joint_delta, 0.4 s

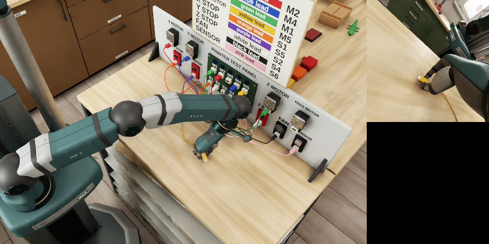R joints -66 67 44 107 169, 291 507 17, -12 3 -99, -25 -97 0, 4, tips 15 33 124, 16 59 126, 6 44 69. Torso joints 612. Base. Camera 705 26 1009, -45 42 -78, 69 73 -1

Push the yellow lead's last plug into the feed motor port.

R502445564459454496t501510497i502490496m500500497 B500500500
